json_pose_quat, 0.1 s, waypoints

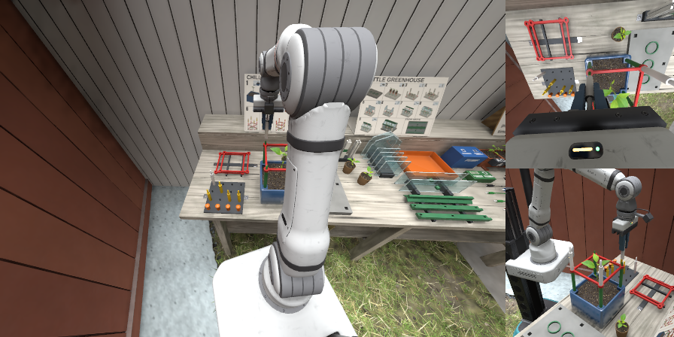R 545 -112 338, -1 0 -100, -32 -95 0, 14. Base. Head -18 48. Camera -2 126 735, 64 -21 -74, -31 -95 0
{"arm": {"position": [0.545, -0.112, 0.338], "rotation": [0.001, -0.987, 0.163, 0.006], "gripper": 0.014}, "base": [0.000, 0.000, 0.000], "head": [-0.313, 0.837]}

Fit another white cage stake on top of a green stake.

{"arm": {"position": [0.545, -0.113, 0.315], "rotation": [-0.001, -0.985, 0.175, 0.004], "gripper": 0.000}, "head": [-0.296, 0.839]}
